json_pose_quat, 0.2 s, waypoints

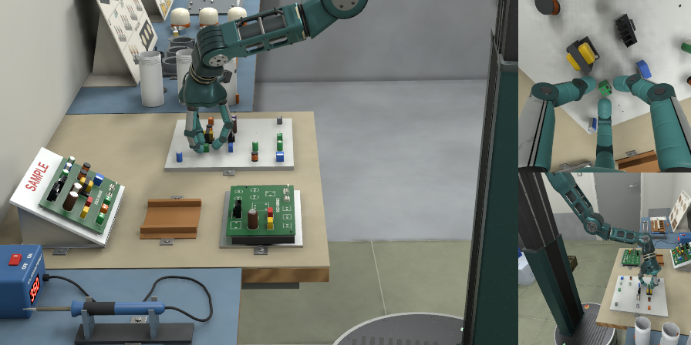R 512 25 20, 0 0 -100, -62 78 0, 26, tips 0 -21 153, 18 11 153, -19 11 153. Base. Camera 115 1656 749, 15 -89 -43, -99 -16 -2
{"arm": {"position": [0.512, 0.025, 0.020], "rotation": [0.002, 0.330, -0.944, 0.000], "gripper": 0.026, "thumb": [0.000, -0.021, 0.153], "index": [0.018, 0.011, 0.153], "middle": [-0.019, 0.011, 0.153]}, "base": [0.000, 0.000, 0.000]}

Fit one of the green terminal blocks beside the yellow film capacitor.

{"arm": {"position": [0.513, 0.025, 0.019], "rotation": [0.000, 0.329, -0.944, -0.004], "middle": [-0.018, 0.011, 0.153]}}
